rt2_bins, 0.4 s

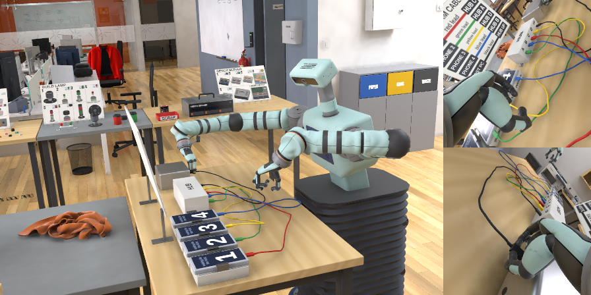R 622 -224 33, -1 0 -100, -4 100 0, 6, tips 15 26 91, 15 50 92, 6 38 53. L 494 329 132, 0 -1 -100, -82 58 -1, 14, tips 14 -21 91, 14 -58 92, 5 -36 62. Base. Camera 1006 1642 696, -26 -92 -28, -96 28 -5

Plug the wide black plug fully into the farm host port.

0 131 128 127 132 127 127 255 128 130 126 128 125 126 128 128 128 128 128 128 128 128 128 212 128 128 128 128 128 128 128 128 128 128 128 128
